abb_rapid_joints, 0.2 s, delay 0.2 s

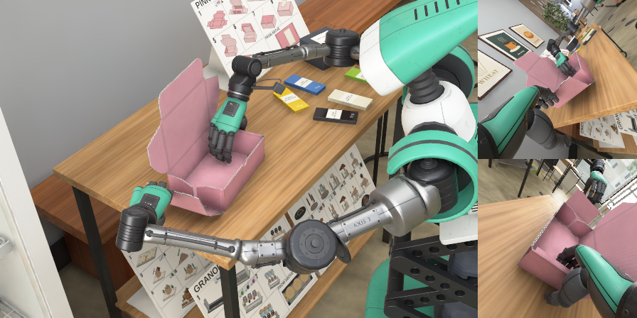R joints 105 37 -73 92 95 -66 -24, 607 -27 17, 5 0 -100, 25 97 1, 60, tips 15 9 124, 21 84 125, 4 85 125, -12 85 122, -27 87 109. L joints 102 45 -45 42 119 -98 -92, 678 328 95, 25 -39 -89, 5 92 -39, 72, tips 15 -4 124, 21 -91 125, 4 -91 125, -13 -91 122, -27 -93 108. Torso joints 57. Base. Camera 213 1254 1040, 22 -75 -62, -97 -24 -6
T_ROB_R: MoveAbsJ [104.9,36.5,-72.9,92.1,95.0,-66.1,-24.3], vmax, fine, tool0;
T_ROB_R: g_MoveTo 60.3;
T_ROB_R: Set_thumb [14.7,9.0,124.4];
T_ROB_R: Set_index [21.1,84.0,125.1];
T_ROB_R: Set_middle [3.9,84.5,125.4];
T_ROB_R: Set_ring [-12.3,84.5,122.0];
T_ROB_R: Set_little [-27.4,86.9,109.4];
T_ROB_L: MoveAbsJ [101.6,45.3,-44.6,42.4,119.0,-98.2,-92.1], vmax, fine, tool0;
T_ROB_L: g_MoveTo 72.3;
T_ROB_L: Set_thumb [14.6,-3.6,124.3];
T_ROB_L: Set_index [21.2,-90.9,125.2];
T_ROB_L: Set_middle [3.9,-90.8,125.2];
T_ROB_L: Set_ring [-12.7,-90.9,121.6];
T_ROB_L: Set_little [-27.4,-92.9,107.9];
Set_torso [56.8];
Set_base [0.0,0.0,0.0];

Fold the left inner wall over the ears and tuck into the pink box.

T_ROB_R: MoveAbsJ [104.8,34.9,-75.0,90.6,93.2,-67.1,-23.9], vmax, fine, tool0;
T_ROB_R: g_MoveTo 68.6;
T_ROB_R: Set_thumb [14.7,9.3,124.4];
T_ROB_R: Set_index [21.1,100.0,125.1];
T_ROB_R: Set_middle [3.9,84.4,125.6];
T_ROB_R: Set_ring [-12.3,84.7,122.0];
T_ROB_R: Set_little [-27.4,86.8,109.4];
T_ROB_L: MoveAbsJ [96.1,45.5,-42.3,51.9,121.3,-93.7,-87.9], vmax, fine, tool0;
T_ROB_L: g_MoveTo 60.0;
T_ROB_L: Set_thumb [14.9,-14.2,124.3];
T_ROB_L: Set_index [21.2,-83.6,125.2];
T_ROB_L: Set_middle [3.9,-87.0,125.2];
T_ROB_L: Set_ring [-12.6,-86.2,121.6];
T_ROB_L: Set_little [-27.3,-88.3,108.8];
Set_torso [55.3];
